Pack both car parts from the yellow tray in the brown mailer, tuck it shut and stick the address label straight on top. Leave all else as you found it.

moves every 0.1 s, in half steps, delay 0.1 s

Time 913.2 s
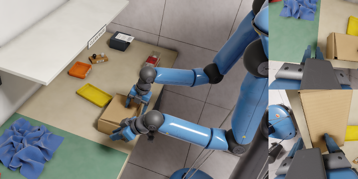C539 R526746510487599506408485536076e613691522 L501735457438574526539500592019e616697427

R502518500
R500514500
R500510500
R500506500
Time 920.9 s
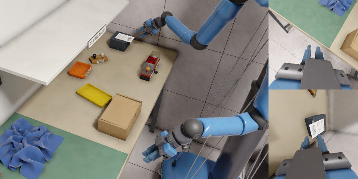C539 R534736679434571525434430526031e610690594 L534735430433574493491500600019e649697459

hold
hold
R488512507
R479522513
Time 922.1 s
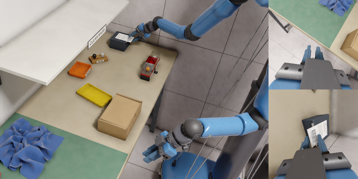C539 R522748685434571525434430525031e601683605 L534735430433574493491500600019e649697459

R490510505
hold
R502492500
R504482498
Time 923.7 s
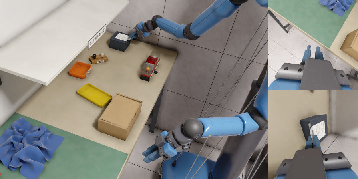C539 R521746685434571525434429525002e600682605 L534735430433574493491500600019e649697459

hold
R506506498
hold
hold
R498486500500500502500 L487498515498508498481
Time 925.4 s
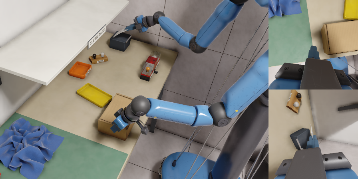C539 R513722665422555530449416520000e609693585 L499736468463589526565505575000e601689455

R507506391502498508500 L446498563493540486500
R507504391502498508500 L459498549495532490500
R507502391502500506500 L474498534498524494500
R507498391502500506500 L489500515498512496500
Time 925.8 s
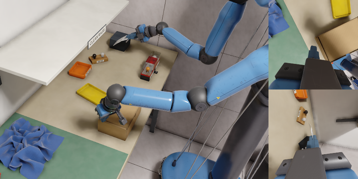C539 R514723641419550531453413518000e620697569 L487736482481593530585501552000e579675459

R507496389502500508500 L498498504
R507494389502500508500
R505494389502500506500
R503494392502500506500
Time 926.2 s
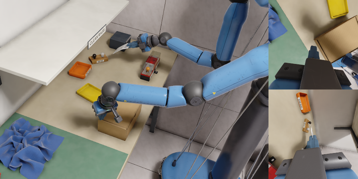C539 R515722617417546532458411517000e634697559 L486736484484594530588500548000e575671460

R503494392500500506500
R501494392500498504500
R501494392502498504500
R503494392502500506500
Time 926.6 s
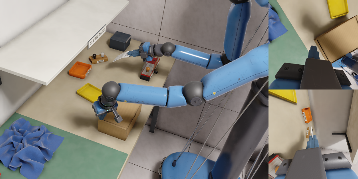C539 R516721593416542533461409515000e645695560 L486736484484594530588500548000e575671460

R503494392500500506500
R501496392500500504500
R501500392500500504500
R501504392
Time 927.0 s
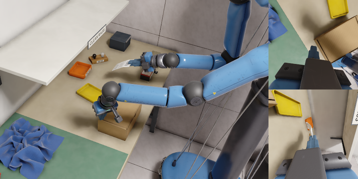C539 R517720568414538534464408514000e645695567 L486736484484594530588500548000e575671460

R501506392500500502500
R501508390502500502500
R501510390
R503514392500500502500
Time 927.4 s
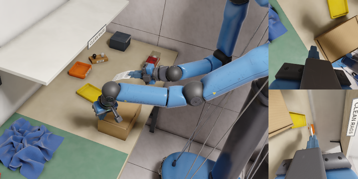C539 R517721544413536534467407513000e635697568 L486736484484594530588500548000e575671460

R505516393
R505518393
R504520398500500500500
R505518420
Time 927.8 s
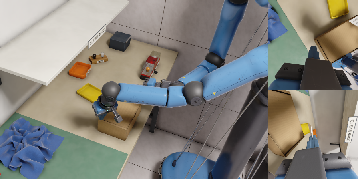C539 R518724521413535534468406513000e623697559 L486736484484594530588500548000e575671460

R505512446
R502506474
hold
hold
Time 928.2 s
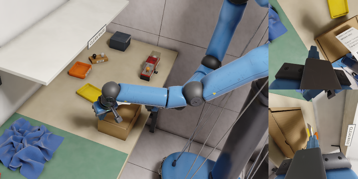C539 R519727507413534535468406513000e618696551 L486736484484594530588500548000e575671460

R500500502
hold
hold
hold
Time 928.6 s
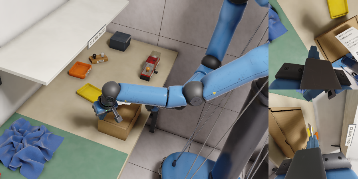C539 R519727508413535534468406513000e618696551 L486736484484594530588500548000e575671460

R500518498
R500538496 L502498504
R500544496 L507500522
R500542496 L513504543
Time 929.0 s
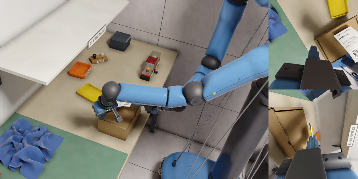C539 R519731507413534535468406513000e617696550 L486736484484594530588500548000e575671460

R500538498 L522510569
R502536502 L532514590
R502532502 L538512600
R500528500 L540510598
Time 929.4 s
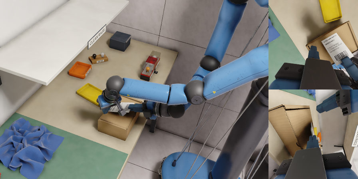C539 R519739507413534535468406512000e616695548 L490737495484594530588500548000e579674467

R500516500 L531514582
L520518561
L508520532
L502524508
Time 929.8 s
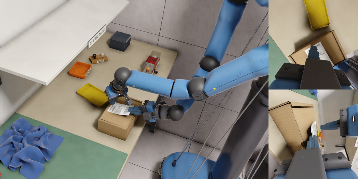C539 R519744507413534534468406513000e615695547 L497741516484594530588500548000e582675474

L500524500
L500520500
L500510500
hold
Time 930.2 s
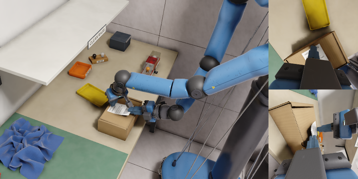C539 R519744507413535534468406513000e615695547 L497746517484594530588500548000e581674475

L500500500
hold
L500500500
L500502500
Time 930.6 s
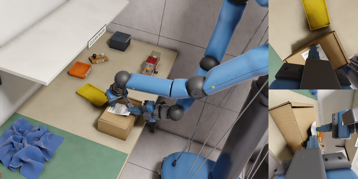C539 R519744507413535534468406513000e615695547 L497747517484594530588500548000e581674475

L500504502
L500504502
L500506502
hold
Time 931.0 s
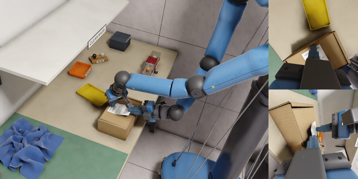C539 R519744507413534534468406513000e615695547 L497747517483594530588500548000e581674475

hold
R500500500500500500513
hold
hold
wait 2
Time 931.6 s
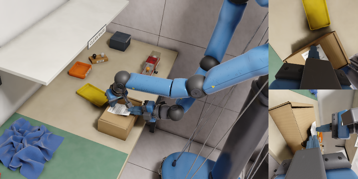C539 R519744507413534534468406513002e615695547 L497747517484594530588500548000e581674475

hold
R500500500500498500500
R506496498500496498500
R514492495498494494500
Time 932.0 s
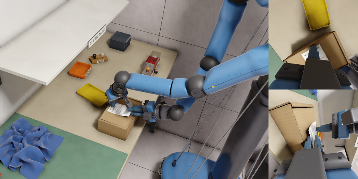C539 R519744507412534534468406512013e615695547 L497747517484594530588500548000e581674475

R521494491495490490500
R529498488495484488500
R535500486497472490500
R537502486500462494487
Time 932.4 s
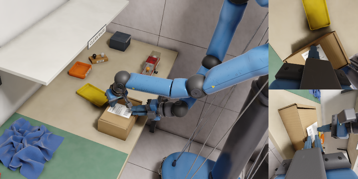C539 R524743505412541526461409512013e619696552 L497747517484594530588500548000e581674475

R533508488500458498500
R527518488500460500500
R515538491500468502500
R504556494500478504500
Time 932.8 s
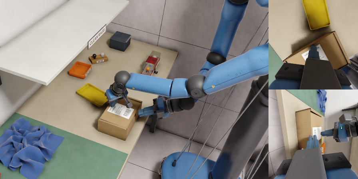C539 R531745502410543500457410500000e628697565 L497747517483594530588500548000e581674475

R496556496500484504500
R492542499498488502500
R486524503
R484508505500498500500
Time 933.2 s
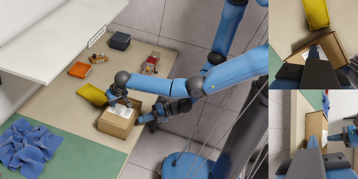C539 R531755501410541487460409494000e629697565 L497747517484594530588500548000e581674475

R488502505
hold
hold
hold
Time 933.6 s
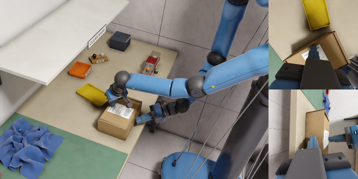C539 R529757502410541486460409494000e628697565 L497747517483594530588500548000e581674475

L508506498
L520508493
L531510490
L537512488
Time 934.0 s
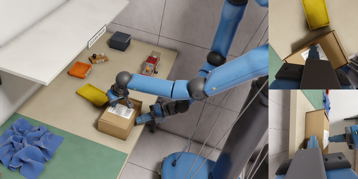C539 R529757502410541486460409494000e628697565 L499747517483594530588501548000e583676474

R500498500 L543514485
L543516485
L543518485
L543520485
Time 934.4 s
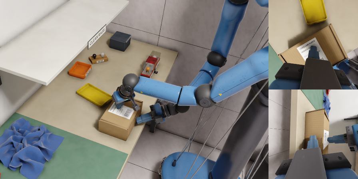C539 R529756502410541486460409494000e628697565 L506747514482593531588502548000e591682472

L543520483
L545522483
L545524483
R496500500 L545524483
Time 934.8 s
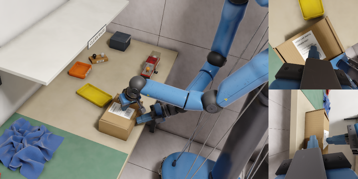C539 R530756502410541486460409494000e628697565 L513747512481593531588502548000e599687469

L537524486
hold
hold
L514522495
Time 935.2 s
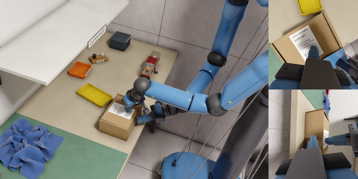C539 R530756502410541486460409494000e628697565 L517747510481593531588502548000e603689467

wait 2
L522522493
L529520488
L533520488
L531516488
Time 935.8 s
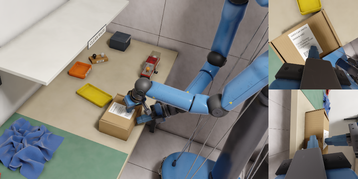C539 R530756502410541486460409494000e628697565 L519747510481593531588502548000e605690467

L521496491
R496500500 L505474490500500494538
R510494499 L478450467500500498500
R526486500500500500538 L466444436
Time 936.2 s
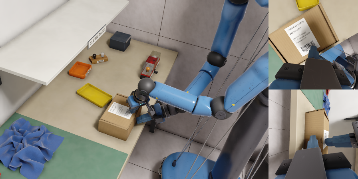C539 R529756502410541486460409494000e628697565 L522745508483594531588500548000e608691466

R534466506 L461444420
R533446512 L463450418
R523434517 L470462434
R513430519 L479474455
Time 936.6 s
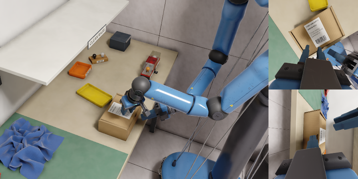C539 R535751502410541486460409494000e633697571 L515735494483594530588500548029e602689462

R505444516 L489488479
R503462510
R500482506 L500500500
hold
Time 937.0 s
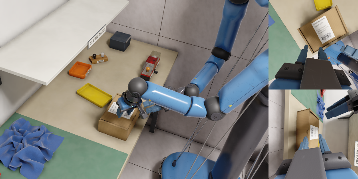C539 R538737506410541486459409494038e637696577 L511730486484594530588500548038e599688460

hold
hold
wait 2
L502502500
hold
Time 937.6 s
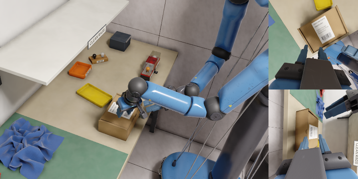C539 R537737506410541486460409494038e637696577 L511730486484594530588500548038e599688460

hold
hold
hold
hold
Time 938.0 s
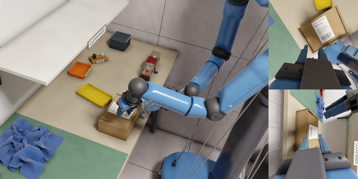C539 R537737506410541486460409494038e637696577 L511730486484594530588500548038e599688460

hold
hold
hold
hold
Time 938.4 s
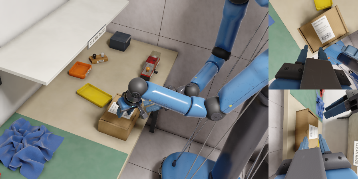C539 R537737506410541486460409494038e637696577 L511730486484594530588500548038e599688460

done
